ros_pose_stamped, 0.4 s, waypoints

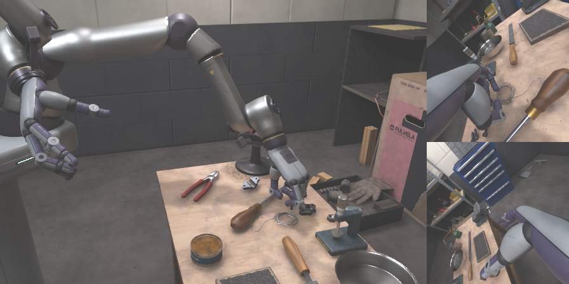R 427 83 312, 71 53 -45, 38 -84 -39, 106, tips 16 -12 136, 28 115 137, 6 116 138, -18 116 134. L 610 498 33, 0 0 -100, -97 24 0, 3, tips 17 -33 113, 25 -69 114, 6 -37 98, -11 -30 88. Camera 970 -212 558, -59 70 -41, 76 64 -1
right_pose: {position: {x: 0.4271, y: 0.0829, z: 0.3120}, orientation: {x: -0.849, y: -0.080, z: -0.447, w: 0.271}}
right_gripper: {position: 0.1056}
right_thumb: {thumb_x: 0.0164, thumb_y: -0.0121, thumb_z: 0.1357}
right_index: {index_x: 0.0284, index_y: 0.1147, index_z: 0.1373}
right_middle: {middle_x: 0.0055, middle_y: 0.1158, middle_z: 0.1379}
right_ring: {ring_x: -0.0176, ring_y: 0.1158, ring_z: 0.1339}
left_pose: {position: {x: 0.6104, y: 0.4980, z: 0.0333}, orientation: {x: 0.616, y: -0.788, z: 0.000, w: 0.001}}
left_gripper: {position: 0.0029}
left_thumb: {thumb_x: 0.0172, thumb_y: -0.0333, thumb_z: 0.1128}
left_index: {index_x: 0.0247, index_y: -0.0689, index_z: 0.1141}
left_middle: {middle_x: 0.0055, middle_y: -0.0366, middle_z: 0.0982}
left_ring: {ring_x: -0.0108, ring_y: -0.0302, ring_z: 0.0883}

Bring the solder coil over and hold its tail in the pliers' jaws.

right_pose: {position: {x: 0.4270, y: 0.0830, z: 0.3119}, orientation: {x: -0.849, y: -0.081, z: -0.446, w: 0.271}}
left_pose: {position: {x: 0.6104, y: 0.4980, z: 0.0133}, orientation: {x: 0.616, y: -0.788, z: 0.000, w: 0.001}}
left_gripper: {position: 0.0031}
left_thumb: {thumb_x: 0.0167, thumb_y: -0.0331, thumb_z: 0.1126}
left_index: {index_x: 0.0245, index_y: -0.0691, index_z: 0.1142}
left_middle: {middle_x: 0.0055, middle_y: -0.0362, middle_z: 0.0978}
left_ring: {ring_x: -0.0109, ring_y: -0.0302, ring_z: 0.0884}
